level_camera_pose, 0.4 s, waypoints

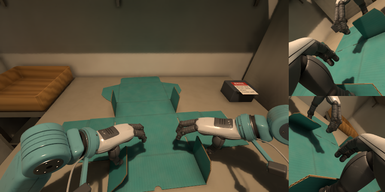R 146 360 252, -30 94 14, -84 -33 42, 73, tips 15 3 124, 21 91 125, 4 91 125. L -38 362 235, 25 94 21, -70 33 -63, 74, tips 15 -2 124, 21 -91 125, 4 -91 125. Base. Head 0 36. Camera 450, 0 58 81, 100 0 0
R537590313470594514416467542073t500500500i500500500m500500500 L491590309525594521430533437074t500500500i500500500m500500500 B500500500 E500500

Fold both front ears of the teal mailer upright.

R527596314477595520428470563071t500501500i500500501 L499597310517596524447530420071t501497500i500500501 E500501
